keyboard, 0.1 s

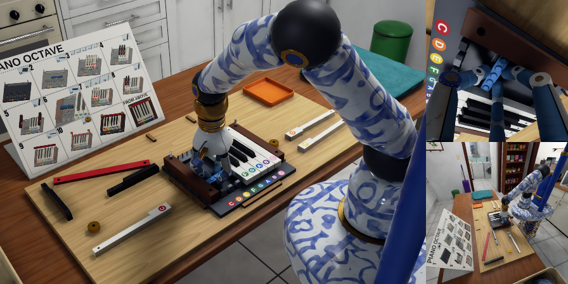R -9 715 844, 2 100 6, -64 -3 77, 17, tips 0 -19 147, 12 9 145, -13 9 146. Base. Camera 765, -1 59 81, 100 2 0

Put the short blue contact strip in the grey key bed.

> x15 middle 1 0 -1
